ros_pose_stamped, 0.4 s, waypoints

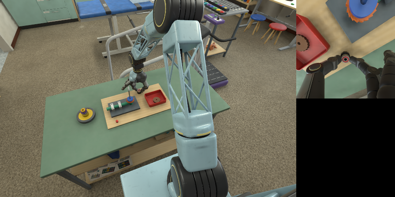R 733 -14 847, 1 0 -100, 59 81 1, 20, tips 0 -23 175, 30 114 165, 0 20 178, -30 114 166. Base. Head -20 50. Camera 13 177 1629, 60 -22 -77, -34 -94 0
pose: {position: {x: 0.7328, y: -0.0136, z: 0.8474}, orientation: {x: 0.309, y: 0.951, z: 0.003, w: 0.002}}
gripper: {position: 0.0201}
thumb: {thumb_x: 0.0000, thumb_y: -0.0233, thumb_z: 0.1753}
index: {index_x: 0.0303, index_y: 0.1144, index_z: 0.1653}
middle: {middle_x: 0.0000, middle_y: 0.0202, middle_z: 0.1775}
ring: {ring_x: -0.0303, ring_y: 0.1136, ring_z: 0.1657}
base: {forward: 0.0000, left: 0.0000, turn_left: 0.000}
head: {pan: -0.349, tilt: 0.874}

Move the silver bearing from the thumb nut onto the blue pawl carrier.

pose: {position: {x: 0.7255, y: -0.0058, z: 0.9111}, orientation: {x: 0.309, y: 0.951, z: 0.003, w: 0.002}}
gripper: {position: 0.0052}
thumb: {thumb_x: 0.0000, thumb_y: -0.0152, thumb_z: 0.1724}
index: {index_x: 0.0303, index_y: 0.1030, index_z: 0.1728}
middle: {middle_x: 0.0000, middle_y: 0.0067, middle_z: 0.1725}
ring: {ring_x: -0.0303, ring_y: 0.1005, ring_z: 0.1742}
base: {forward: 0.0001, left: 0.0000, turn_left: 0.000}
head: {pan: -0.348, tilt: 0.874}
